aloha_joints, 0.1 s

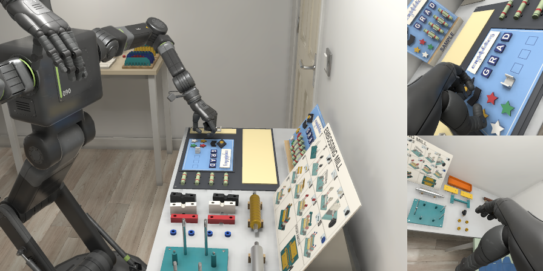R joints 115 58 -54 82 -101 114 -161, 424 -407 549, 0 0 -100, 100 0 0, 96, tips 15 -12 123, 21 106 124, 4 106 125, -13 107 122, -28 104 102. L joints -23 87 -10 123 37 -35 50, 345 369 40, -1 0 -100, -99 16 1, 15, tips 17 -26 106, 18 -68 108, 6 -44 74, -10 -40 66, -21 -39 60. Torso joints 348. Base. Camera 1080 -1048 818, -42 80 -44, 89 45 -2
[-0.408, 1.525, -0.169, 2.151, 0.650, -0.608, 0.871, 0.16, 0.017, -0.026, 0.106, 0.018, -0.068, 0.108, 0.006, -0.044, 0.074, -0.010, -0.040, 0.066, -0.021, -0.039, 0.060, 2.002, 1.017, -0.935, 1.424, -1.763, 1.992, -2.814, 1.00, 0.015, -0.012, 0.123, 0.021, 0.106, 0.124, 0.004, 0.106, 0.125, -0.013, 0.107, 0.122, -0.028, 0.104, 0.102, 0.348, 0.000, 0.000, 0.000]

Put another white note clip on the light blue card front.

[-0.501, 1.790, -0.248, 2.023, 0.759, -0.211, 0.788, 0.16, 0.017, -0.026, 0.106, 0.018, -0.068, 0.108, 0.006, -0.044, 0.074, -0.010, -0.040, 0.066, -0.022, -0.039, 0.059, 2.000, 1.019, -0.935, 1.427, -1.763, 1.991, -2.813, 1.00, 0.015, -0.012, 0.123, 0.021, 0.106, 0.124, 0.004, 0.106, 0.125, -0.013, 0.107, 0.122, -0.028, 0.104, 0.102, 0.348, 0.000, 0.000, 0.000]
